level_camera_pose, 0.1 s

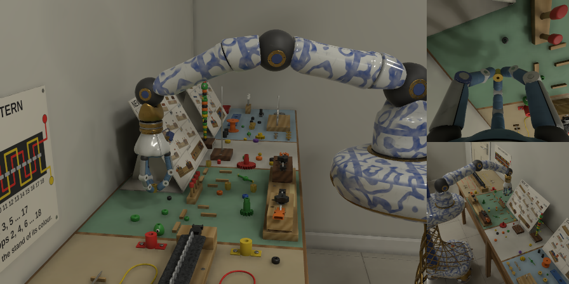R -161 446 1142, 0 100 0, 57 0 -82, 12, tips 0 -14 145, 13 7 145, -12 7 145. Base. Camera 503, 0 27 96, 100 1 0
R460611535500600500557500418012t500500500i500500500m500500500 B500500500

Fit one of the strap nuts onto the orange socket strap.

R468605531500600500562500421000t500514493i482490489m517489489
